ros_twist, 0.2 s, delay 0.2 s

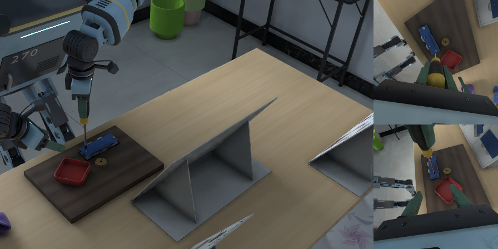R 453 -179 925, 0 70 -71, 100 0 0, 70. L 452 -67 979, 0 0 -100, 75 -66 0, 29. Base. Camera 1439 -730 1895, -52 58 -63, 70 71 8

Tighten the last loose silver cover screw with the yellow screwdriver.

right_twist: {linear: {x: 0.000, y: 0.000, z: 0.000}, angular: {x: 0.00, y: 0.00, z: 0.00}}
right_gripper: {position: 0.070}
left_twist: {linear: {x: 0.001, y: 0.000, z: -0.035}, angular: {x: 0.00, y: 0.00, z: -0.61}}
left_gripper: {position: 0.000}
cmd_vel: {linear: {x: 0.000, y: 0.000}, angular: {z: 0.00}}
